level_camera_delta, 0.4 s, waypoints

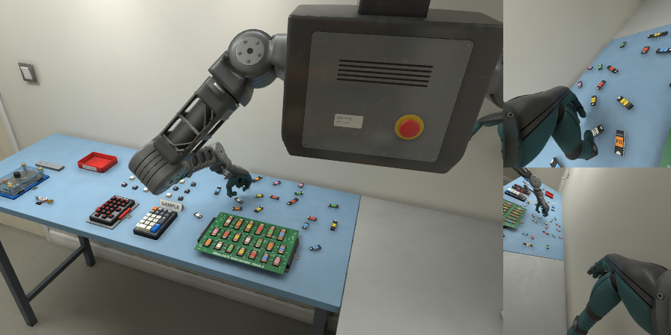R 693 496 941, 1 100 1, -60 0 80, 96, tips 15 -12 123, 21 106 124, 4 106 125, -13 107 122. L -36 769 1081, 0 100 0, -75 0 -66, 16, tips 17 -25 106, 17 -69 108, 6 -44 74, -10 -40 66. Base. Camera 803, 1 52 85, 100 -1 0

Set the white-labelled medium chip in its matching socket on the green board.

R500500500 L500510499500500500499t500499500i500500500m500500500r500500499
